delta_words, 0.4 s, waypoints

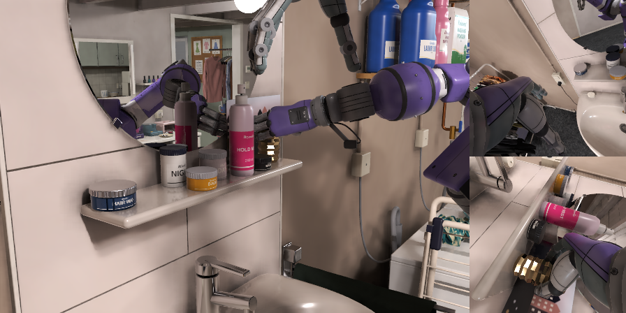R 72 162 1065, -43 35 83, -89 0 -46, 43, tips 15 8 125, 21 67 126, 4 66 126, -13 64 122. L 85 0 569, 0 100 0, 99 0 13, 96, tips 15 12 123, 21 -106 124, 4 -106 125, -13 -107 122. Camera 1436, 0 20 98, 100 1 0

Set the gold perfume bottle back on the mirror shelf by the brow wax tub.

R right 0 open 25t499490500i500520500m500518500r500520500 L right 0
